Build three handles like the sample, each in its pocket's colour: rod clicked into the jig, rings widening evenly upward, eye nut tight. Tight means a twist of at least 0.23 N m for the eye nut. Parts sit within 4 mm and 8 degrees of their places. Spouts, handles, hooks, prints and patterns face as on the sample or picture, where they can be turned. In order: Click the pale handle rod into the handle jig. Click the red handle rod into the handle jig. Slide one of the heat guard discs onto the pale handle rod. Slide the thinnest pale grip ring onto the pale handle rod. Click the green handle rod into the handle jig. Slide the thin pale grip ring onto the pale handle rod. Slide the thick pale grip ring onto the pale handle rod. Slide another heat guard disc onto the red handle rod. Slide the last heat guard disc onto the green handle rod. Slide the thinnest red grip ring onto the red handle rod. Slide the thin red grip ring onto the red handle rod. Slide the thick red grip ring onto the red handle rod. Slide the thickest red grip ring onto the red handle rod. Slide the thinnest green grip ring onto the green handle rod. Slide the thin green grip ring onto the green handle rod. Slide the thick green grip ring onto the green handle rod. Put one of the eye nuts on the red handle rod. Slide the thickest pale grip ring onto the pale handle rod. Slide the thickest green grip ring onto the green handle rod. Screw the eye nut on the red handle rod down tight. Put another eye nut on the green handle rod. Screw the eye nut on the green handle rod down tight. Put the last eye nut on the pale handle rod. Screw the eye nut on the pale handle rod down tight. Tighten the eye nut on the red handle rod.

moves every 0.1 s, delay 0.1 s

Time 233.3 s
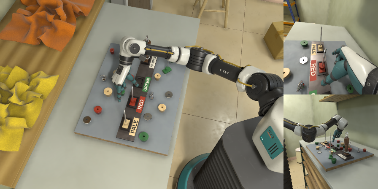C559 R488766412529592473432499427071t514488623i515605624m506544574r490540566l479539560e567735436

R477499486499512499500t500512501i500487495
R469500482499517499500i501488483
R465500481499519499500t500502497
R465500481499520499500t500505492i500498492
R465501481498521500500t501510485i500500498
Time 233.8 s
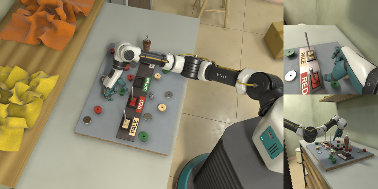C559 R475767405524591465417500444042t515504625i516578610m506544574r490540566l479539560e560740426

R465502480498521500500t501510490i500499499
R463504480499521500500t500504502i501495498m500500497r500500498l500500498
R461506479499521500500t500499501i500500499m499500500r500500501l500499500
R462510479499521500500t500501494i500501500m500500501r500500501
R464513480498521500500t499500497i500499500m500500501r499500500l501500500
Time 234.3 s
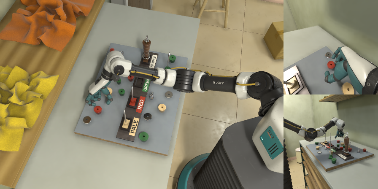C559 R456769394511589456403500476031t516514616i516576607m506544573r490540565l478539559e551743410

R470516482498520500500t499499496i500501500m500500501r499500500l501500500
R477518485498519501500t499499500i500499500
R487515490498515501500t500503498i500497499m500500498r500500498l500500498
R496511494498511501500t500500499i500499500m500500499r501500500l500501500
R500504498t501501497i500502501m500500501l500500501
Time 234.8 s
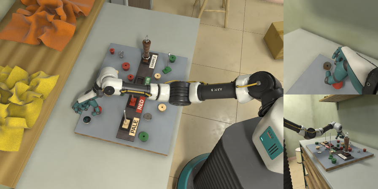C559 R441777386496587451400501508030t515515611i516576607m506544574r490540565l479539559e547745396

Ri500503501m500500501
Ri500502500
Rt500500499
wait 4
R503498500
hold
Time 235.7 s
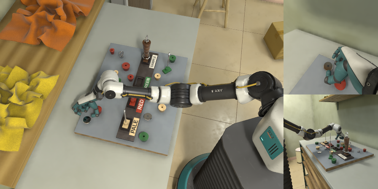C559 R440779385494587451401500513030t516516607i516578608m506544574r491540566l479539560e548746395

hold
R501497499
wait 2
R501504496500501500500
R500510493
R500514492
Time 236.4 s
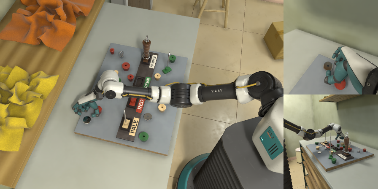C559 R440779385493587451401500513030t516516607i516578608m506544574r491540566l479539560e548746395

R500513495t500504499i500495500
R501509497
R502506498t501505499i501495500
Rt501504500i501495500
Ri501495500
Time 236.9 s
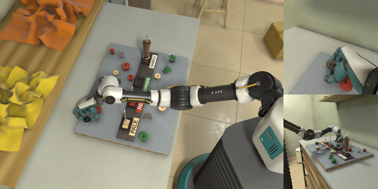C559 R440786383493587450401500514023t516520606i517573608m506544574r491540566l479539560e548747393

Rt500498500i499500500
Rt499500500i500498499m500500499r499500499l500500499
Rt499502499i500497498m500500497r500500497l501500497
R501495499r500500497
R502490499t500504499i500496499m500500497r500500497l501500497
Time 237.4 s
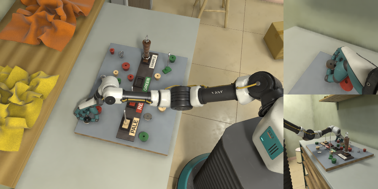C559 R440786383493587451401500514021t516521606i517570607m506544572r490540564l479539558e548747393

R504480499m500500497r500500497l500500497
R508468499500501500500m500500497r500500497
R515459498500503500500m500500497r500501497l500501498
R524455496500505500500
R532455494500506500500i501495499m500500497l500501499
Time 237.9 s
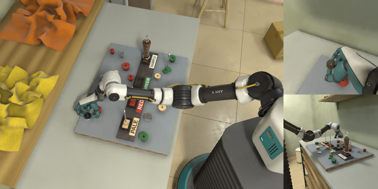C559 R444773383492587451401500517020t516522606i517571607m506544568r490540559l479540554e550749395

R537458491500507500500r499501499l500501499
R540461488500507500500
R541463485500507499500
R542465484500506499500m500501499r500501499l500501499
R544466484500505499500
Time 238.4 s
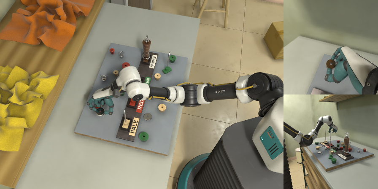C559 R462754378485587453404500529020t516522607i517571608m506544565r490541558l478541553e559757402

R546471490499505500500
R547476498499505500500
R541485504500504499500
R530493505500503499500
R518498503500502499500
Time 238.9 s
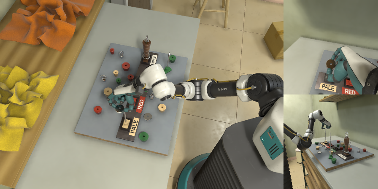C559 R483743376481587454407500538021t516522607i517571608m506545564r490542557l478542552e567759410

hold
R502498499
hold
hold
hold
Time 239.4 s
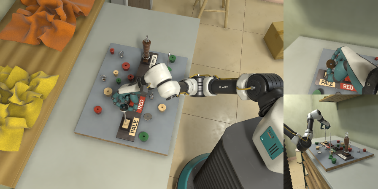C559 R486743377481587454408500539021t516522607i517571608m506545564r490542557l478542552e570759415

R501502499
R501506499
R502509499
R501509499
R501509499
R501511499
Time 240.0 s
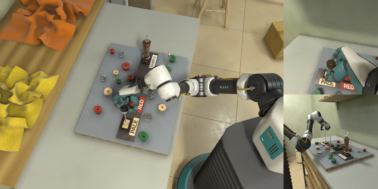C559 R486747377481587454408500539021t516522607i517571608m506545564r490542557l478542552e572760416

R501518499
R501526499
R501535499
R501540499
R501542499
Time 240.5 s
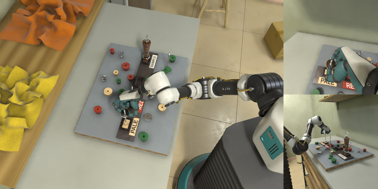C559 R486758377481587454408501539021t516522607i517571608m506545564r490542557l478542552e579764415

R502538499i500497499
R502529499t500501500i500499500
R501518499t500499500i500501500
R501507499t500496500i500503500
Rt498494501i499505500
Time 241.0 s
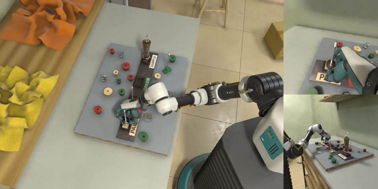C559 R486776377481587454408500539021t516522607i517571608m506545564r490542557l478542552e588770412

Rt499496500i499506499m500499504r500499504l500499501
Rt500498500i499503500m500500506l501497503
Ri500501500m500500506l500499503
Rm500500505r500500502l500499502
R500498499m500499504r500500502l500500502
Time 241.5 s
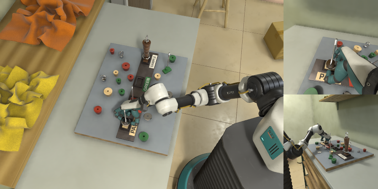C559 R486776377481587454408500539029t516516607i516577608m506544570r490541561l478539555e588770412

R499498499r500500502
Rr500500502l501500502
Rr500500502
Rr500500502l500500502
Rl500500502
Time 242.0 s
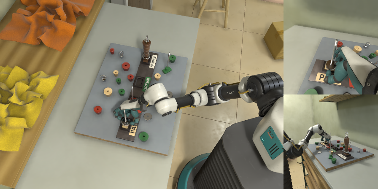C559 R486776377481587454408500539029t516516607i516577608m506543574r490541565l478539558e588770411

Rr500499501
R502495500
R503488504501500500500
R504475505502500500500
R503461504503500499500
R503451503503499499500
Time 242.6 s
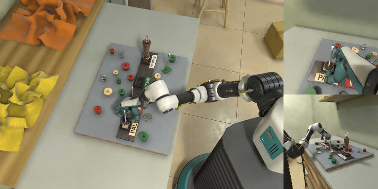C559 R487770379481587455408500539029t516516607i516577608m506543574r490540566l478539559e587768415

R505448507
R506456509499500500500
R504467507497501501500
R502480503497501501500
R501490500498500501500
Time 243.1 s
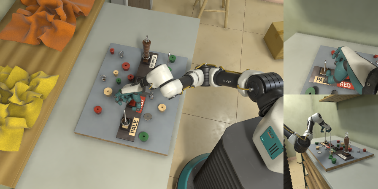C559 R488750383481587455408500539029t516516607i516577608m506543574r490540566l478539559e579754428

hold
hold
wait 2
Rt501499503i499503505
Rt502492512i498512514
Rt501482516i499522515
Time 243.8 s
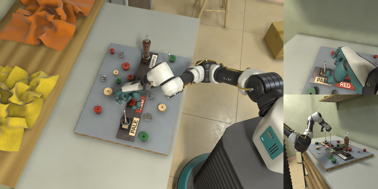C559 R489749383481587454408500539029t516516608i516578609m506543574r490540566l478539559e579751432

Rt497476511i500523508
Rt499482504i501513502
Rt500490500i501505500
Rt500496500
hold
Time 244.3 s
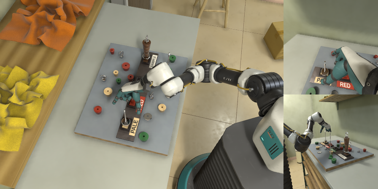C559 R488749383481587454408500539069t516490623i515606624m506543574r490540566l478539559e579751432

Rt499499500
R499498500t500505501i500495501
R494498505501500500500t500512501i500488501
R488498514503500499500t500515501i500488501
R481502526504501498500t499513500i500492499
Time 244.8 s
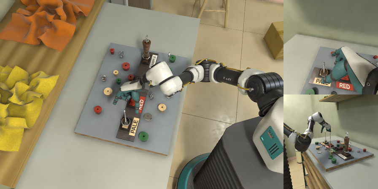C559 R487749384481587455408500539057t516497624i515594626m506543574r490540566l478539559e579751432

R476507537505503498500t499512500i499491499
R478513546504506498500t500513500i500489500
R483516550504507499500t500512500i500488500
R488517551503508499500t500501500i500496500
R491516552503507499500t500503500i500495500m500500499r500500499l501500499
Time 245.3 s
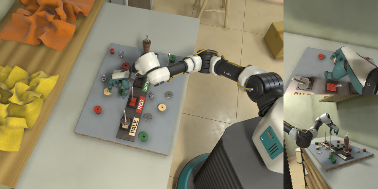C559 R476755406481591463411500546029t515516625i515578625m506543574r490540566l478539559e579742439

R494515553503507499500i500495500m500500501r500500501l501500500
R496514553503507499500r500500501
R497515554503507499500t500501500i500499500l500500501
R498515554502506499500t500505499i500495499m500500499r500500499l500500499
R499516551502505499500t500503500i500499500m500501500r500500499l500499500
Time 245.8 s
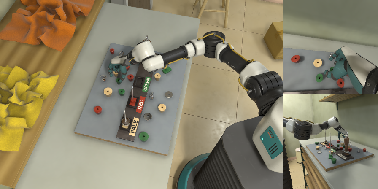C559 R473764433479593469417500556025t515518624i515574625m506543574r490540566l479539560e584726450

R500517548501505500500t500504500i500496500m500501499l500500499
R501517535500504501500t500500501i500501500m500500501l500500501
R502514522499503501500
R502507508t500499500
hold
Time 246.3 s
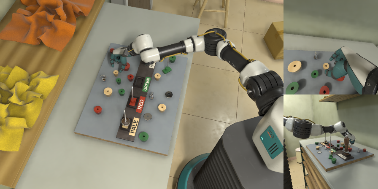C559 R472772452477593470421500561022t515521625i515572625m506543574r490540566l479539560e585723451

hold
hold
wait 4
R502498499
hold
hold
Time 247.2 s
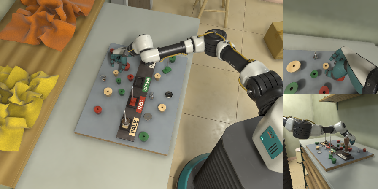C559 R472773452477593470421500561022t515521625i515573625m506543575r490540566l479539560e585724451

hold
R500505498
R499511496501501500500
R498516494
R498515493t500506500i500496500
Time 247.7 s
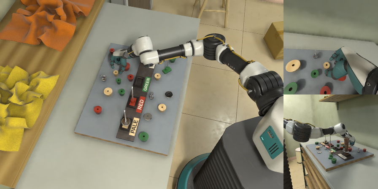C559 R472776451477593471421500562022t515521625i515573625m506543575r490540566l479539560e585729449

R499511495
R500505498t500506500i500496500
R501501499t500505500i500496500
Rt500505500i500496500
Rt500505500i500496500
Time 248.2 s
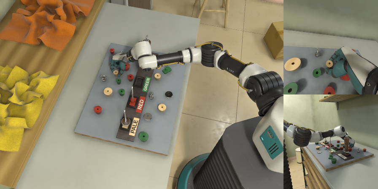C559 R471781450477593471421500562012t515529625i516567625m506543574r490540566l479539560e584737445

Rt500504500i500496500
Rt500502499i500499499
Rt500506498i500494498m500500498r500500499l500500498
Rt501508497i501492498m500500497r500500497l501500497
R501494499m500500497
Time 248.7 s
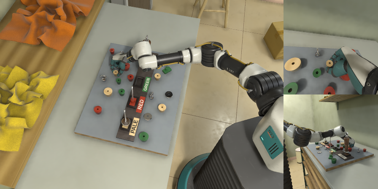C559 R471781450477593471421500562008t515531624i515566625m506543573r490540565l479539559e584737445

R501488498m500500497r500500497l501501497
R503478491500499500500m500500497r500500497
R505469479t500507498m500500497r500500497l500500498
R507465466500498500500m500500497r500500497l500500498
R508466456500497500500
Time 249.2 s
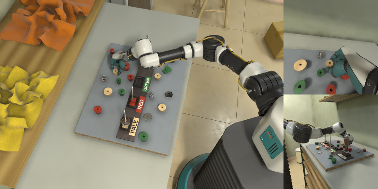C559 R472772445477593471421500561007t515532624i516565625m506543569r490540560l479540555e585730448

R509470450500495500500m500500497r500501498l500501498
R509471448500493500500
R509472449499491500500m500500497r500501498l500501498
R509470449499490500500
R510470449500488499500
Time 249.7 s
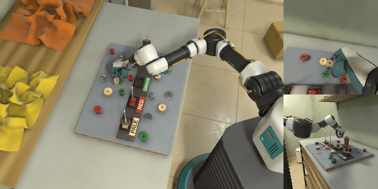C559 R476757420480593468415499552007t515532624i516565625m506543564r491541557l478541552e584723451

R510469449500487500500m500501499r499501499l500501499
R510470450500486500500
R511470450500486500500
R512472449500485500500t501507499r500502500
R513476449500485500500
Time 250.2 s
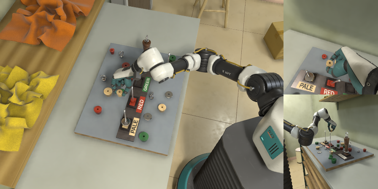C559 R482743395488593465405499532008t515532624i516565625m506544563r490542556l478542551e575739439

R512484457500487499500
R509492467500490500500
R506497481500494500500
R504499492
R502498498499499500500
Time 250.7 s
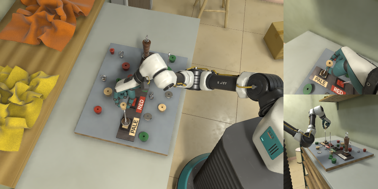C559 R487738379494593463401500515008t515532624i516565625m506544563r490543556l478542551e565751420

hold
hold
hold
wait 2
R501502499
R502505499
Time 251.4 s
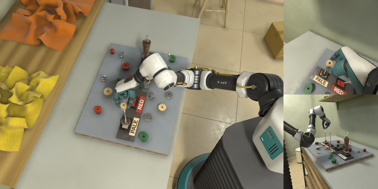C559 R487738379495593463401500514008t515532624i516565625m506544563r490543556l478542551e565751420

R502508499
R502508498
R501509498
R501510498
R501516499
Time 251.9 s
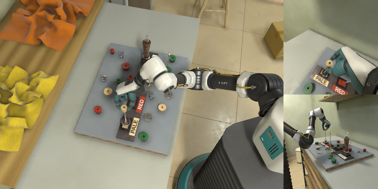C559 R487743379495593463401500514008t515532624i516565625m506544563r490543556l478542551e568752421

R501523499501500500500
R501532499
R501538499
R501540499
R501537499t501505499i500494499
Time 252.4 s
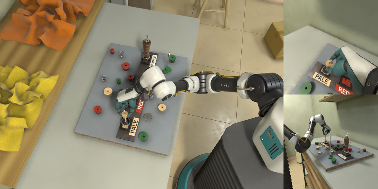C559 R487758379495593463401500514008t515532624i516565625m506544563r490543556l478542551e574758420

R501528499t500502500i500498500
R501517499t500499500i500501500
R501507499t500497500i501503500
Rt500495500i500505500
Rt500493500i500506500m500499505r500498503l500498504
